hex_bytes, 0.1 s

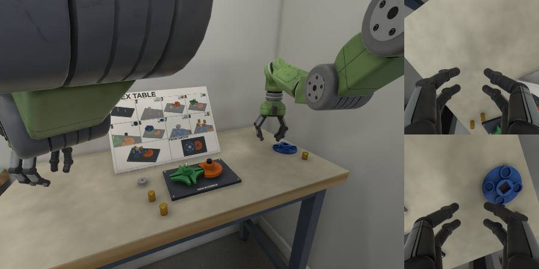R 265 298 707, -2 100 -1, 98 1 -17, 45, tips 18 -31 147, 18 30 147, -18 31 146, -18 -30 147. L -403 261 411, 0 100 0, 14 0 99, 43, tips 18 30 146, 18 -30 146, -18 -30 146, -18 30 146. Base. Camera 1183, -1 37 93, 100 3 0

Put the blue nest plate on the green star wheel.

8988FC8237FA7F9834A38800800800800800800800800800800800800800800800800800800A6F800800800800800800800800800800800800800800800
